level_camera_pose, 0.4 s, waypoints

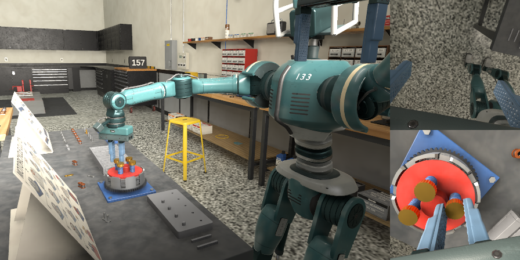R -275 361 1049, 0 100 0, -97 0 24, 23. L 206 -6 478, 0 100 0, -46 0 89, 110. Base. Camera 1355, 0 23 97, 100 -1 0
R431590512500600500403500524023 L551499369500600500454500589110 B500500500

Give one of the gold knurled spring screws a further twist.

R431590512500600500460500592000
